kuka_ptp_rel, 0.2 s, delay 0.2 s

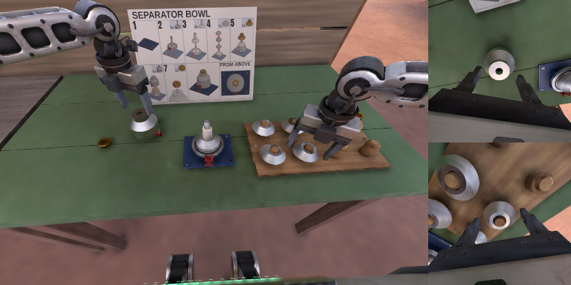R joints 97 65 -108 118 -93 78 -98, 377 -273 50, 0 0 -100, -49 -87 0, 86. L joints 95 39 -97 84 -86 87 21, 512 204 104, 0 0 -100, -40 -92 0, 76. Torso joints 377. Base. Head -3 52. Camera 115 -3 423, 62 -3 -78, -4 -100 0

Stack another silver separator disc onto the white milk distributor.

R: PTP_REL {A1 0.99, A2 -0.12, A3 -1.27, A4 0.02, A5 0.20, A6 -0.54, A7 0.02}
